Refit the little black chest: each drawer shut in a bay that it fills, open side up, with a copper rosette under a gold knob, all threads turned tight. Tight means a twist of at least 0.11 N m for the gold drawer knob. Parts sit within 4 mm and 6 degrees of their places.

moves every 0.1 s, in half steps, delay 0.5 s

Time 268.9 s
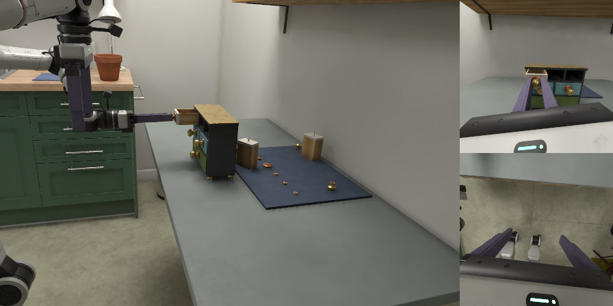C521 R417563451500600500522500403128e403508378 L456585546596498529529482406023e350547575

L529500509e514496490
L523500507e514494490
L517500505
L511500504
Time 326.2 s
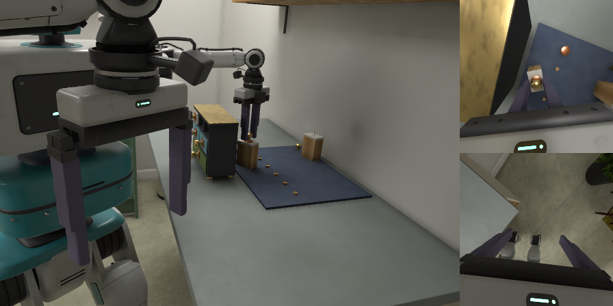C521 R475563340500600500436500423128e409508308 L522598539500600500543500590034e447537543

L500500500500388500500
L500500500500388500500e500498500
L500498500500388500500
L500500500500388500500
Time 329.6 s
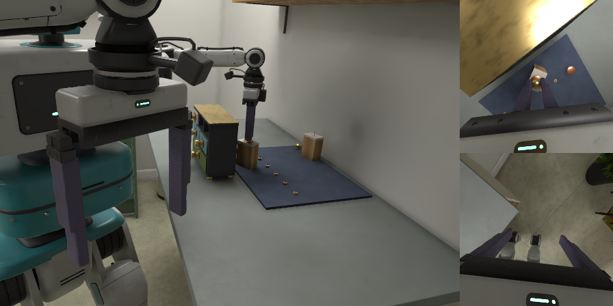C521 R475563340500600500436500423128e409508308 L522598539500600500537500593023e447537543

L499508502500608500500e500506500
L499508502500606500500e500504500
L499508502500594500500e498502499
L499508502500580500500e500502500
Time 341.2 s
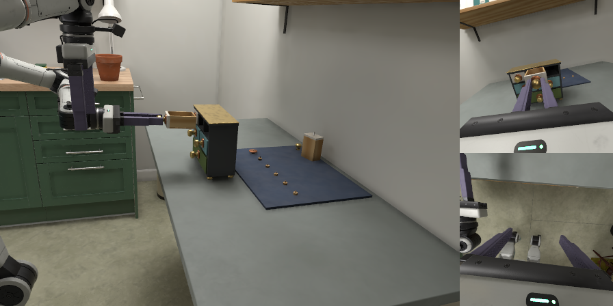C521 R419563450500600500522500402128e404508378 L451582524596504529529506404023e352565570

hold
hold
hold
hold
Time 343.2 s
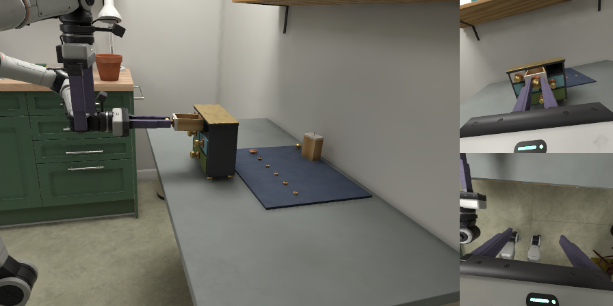C521 R419563450500600500522500402128e404508378 L456583527595504530529506405023e353564570

L506506502501500496500
L504504501501500498500
L502502501501500498500
L500502500
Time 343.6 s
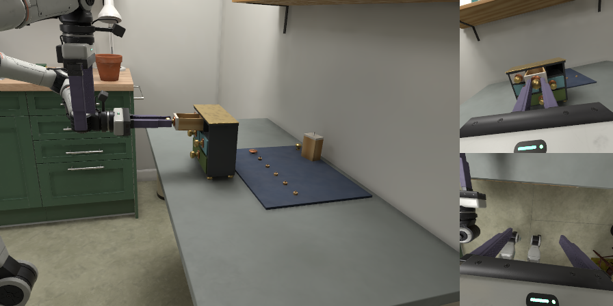C521 R419563450500600500522500402128e404508378 L457583528596503529529506405023e354565569

hold
hold
L504502501
L511502504
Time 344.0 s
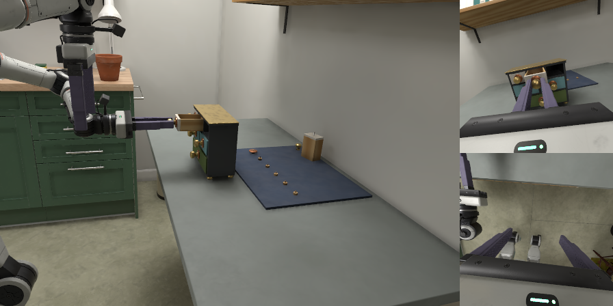C521 R419563450500600500522500402128e404508378 L458584528596500529529506405023e354566569

L521502507
L527500509
L530500510499500502500
L534500511
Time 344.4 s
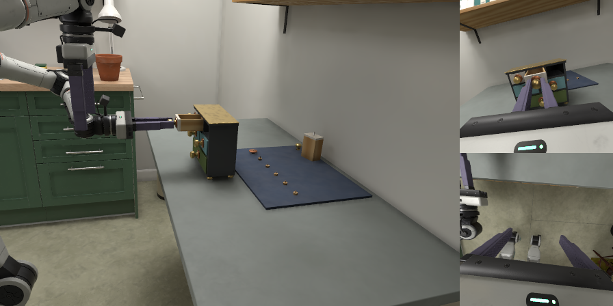C521 R419563450500600500522500402128e404508378 L459585528596499529529506405023e354566569

L536500512
L536500512
L532500510
L529500509
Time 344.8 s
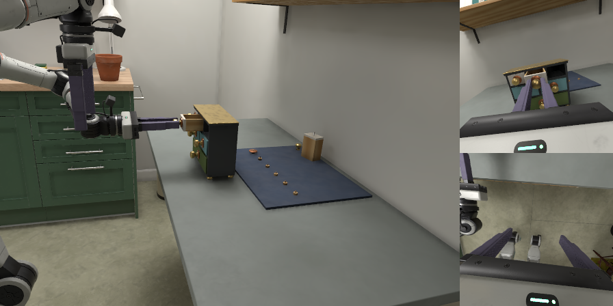C521 R419563450500600500522500402128e404508378 L464585530596499530530506405023e356565567

L523500507
L517500505
L511500504
L508500502
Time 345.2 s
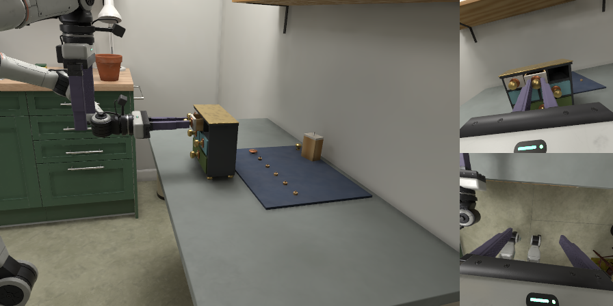C521 R419563450500600500522500402128e404508378 L472585532596500529529506405023e358565565

L506500502
hold
hold
hold
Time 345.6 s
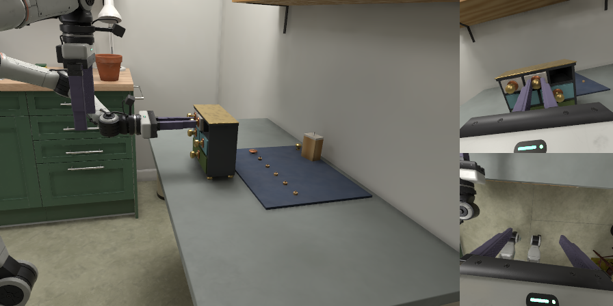C521 R419563450500600500522500402128e404508378 L476585534596500529529506405023e360565564

L500500500527500509500
L500500500553500517500e513472500
L500500500569500522500
L500500500574500524500
L500500500567500519500
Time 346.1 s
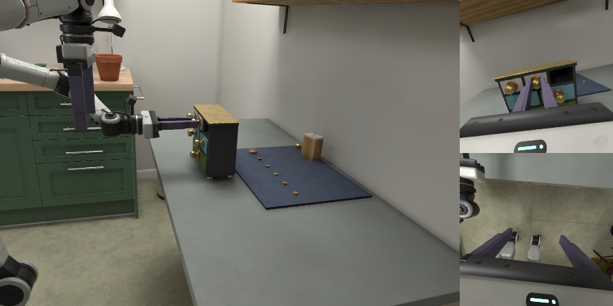C521 R419563450500600500522500402128e404508378 L477585534596500529529506405023e360565564

L500500500555500518500
L500500500538500512500
L500500500521500507500
L500500500510500503500
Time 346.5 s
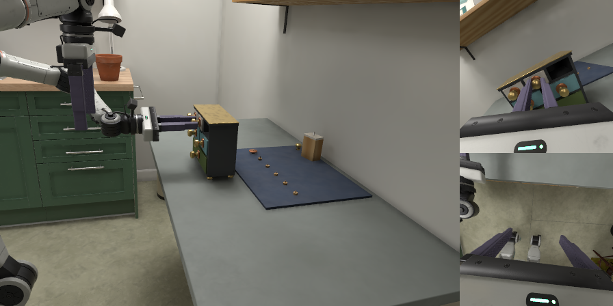C521 R419563450500600500522500402128e404508378 L477585534596500529526547416023e363558564

hold
hold
L500500500500500500513
hold
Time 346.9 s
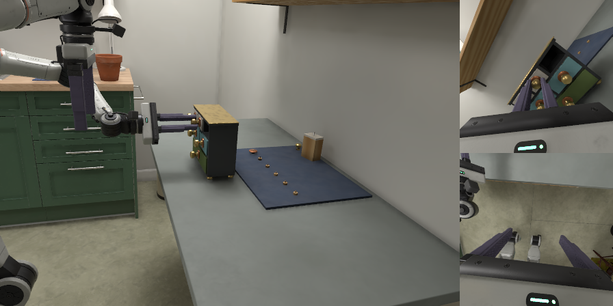C521 R419563450500600500522500402128e404508378 L477585534596500529519576438024e364555563

hold
hold
hold
hold
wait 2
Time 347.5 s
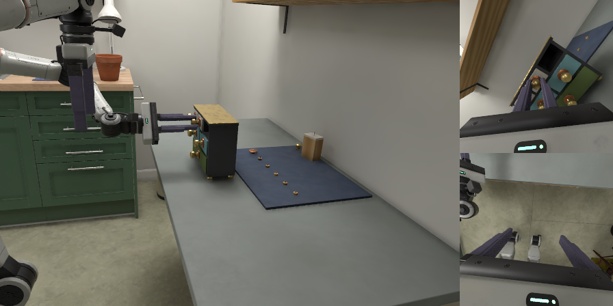C521 R419563450500600500522500402128e404508378 L477585534596500529519578440036e364555563

L481500494e496494507
L457500490496500499539e486494517
L431502499479498500500
L414506514458496499500
L421508538434490498500
L437508558415484496500
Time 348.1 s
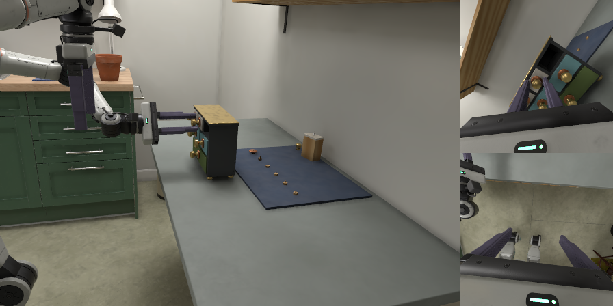C521 R419563450500600500522500402128e404508378 L475585533596500529518578440036e364554564

L448510565409480494500
L449510568411476495500e428494542
L447510567414472494500e429486538
L448510565414468494500
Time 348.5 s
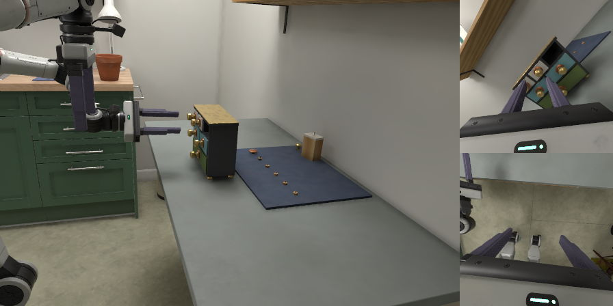C521 R419563450500600500522500402128e404508378 L459586536595509531521555419074e353555573

L448512565416464494500
L447510567418460493500
L446508569421456492500
L448506570423452492500
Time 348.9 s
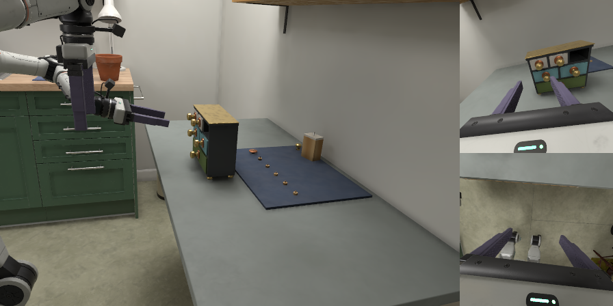C521 R419563450500600500522500402128e404508378 L447588551589528535539491408075e337554582

L447506573425448493500
L447502575427444491500
L448500578429440492500
L449500580433438493500
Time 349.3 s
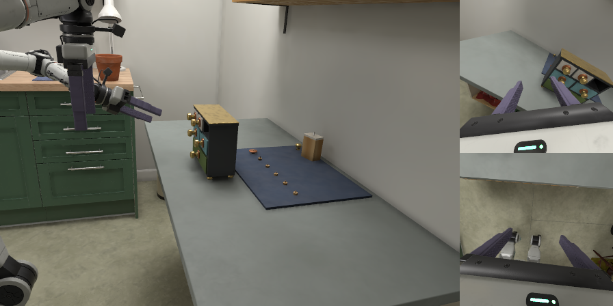C521 R419563450500600500522500402128e404508378 L435590566581546537559439447075e321551587

L449498582437434493500
L447496586440432491500
L449494589442428492500
L450492591446426493500
